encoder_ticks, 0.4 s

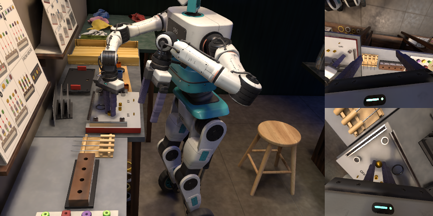R joints 80 -4 -87 66 80 -89 -141, 472 79 51, 0 0 -100, 53 -85 0, 24. L joints 71 77 -49 123 90 -102 44, 396 351 212, 21 0 -98, 0 100 0, 128. Torso joints 395. Base. Camera 746 1279 806, -35 -79 -51, -93 37 7
2959,1999,1057,2803,2954,1034,439,24,2859,2922,1488,3449,3072,883,2546,128,395,0,0,2048

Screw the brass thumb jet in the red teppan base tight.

2947,1998,1071,2804,2935,1025,951,0,2858,2922,1488,3449,3071,884,2546,128,395,0,0,2048
